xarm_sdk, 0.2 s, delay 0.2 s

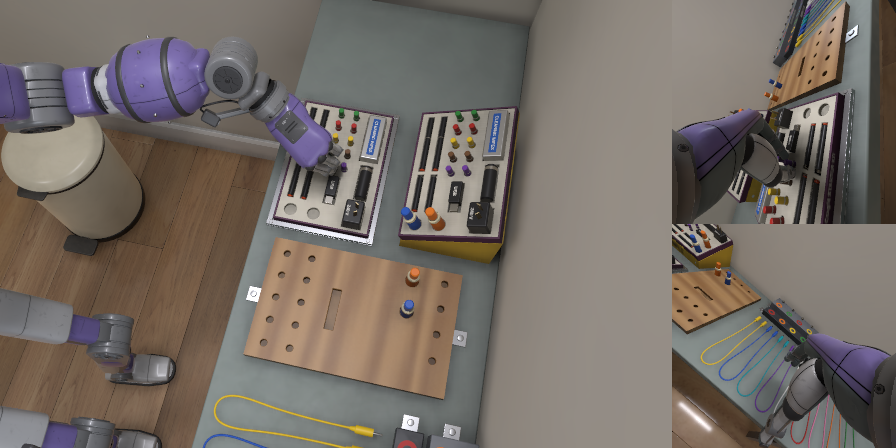R 362 -192 129, -10 0 -99, 99 0 -10, 96, tips 15 -12 123, 21 106 124, 4 106 125, -13 107 122. L 509 349 24, 39 21 -90, -63 77 -10, 5, tips 15 -33 125, 16 -62 126, 7 -44 68, -10 -41 60. Base. Camera 572 -119 914, -4 37 -93, 100 7 -2
right.set_servo_cartesian([361.6, -192.0, 129.4, -174.2, 0.1, 90.0])
right.set_gripper_position(850)
right.move_thumb(14.9, -12.0, 123.1)
right.move_index(21.1, 105.6, 124.2)
right.move_middle(3.9, 106.3, 125.3)
right.move_ring(-12.5, 106.7, 121.6)
left.set_servo_cartesian([509.0, 349.4, 23.5, -173.8, 25.6, -137.9])
left.set_gripper_position(43)
left.move_thumb(15.5, -33.5, 124.7)
left.move_index(15.6, -62.3, 126.2)
left.move_middle(6.5, -44.3, 67.7)
left.move_ring(-9.9, -41.1, 59.9)
base.move(0.0, 0.0, 0.0)

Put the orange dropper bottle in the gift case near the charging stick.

right.set_servo_cartesian([361.4, -192.0, 129.7, -174.2, 0.1, 90.0])
left.set_servo_cartesian([530.9, 320.8, 64.7, -174.6, 24.5, -138.2])
left.set_gripper_position(116)
left.move_thumb(15.5, -27.3, 124.7)
left.move_index(14.7, -67.0, 125.2)
left.move_middle(6.6, -44.3, 70.8)
left.move_ring(-9.9, -40.1, 64.9)
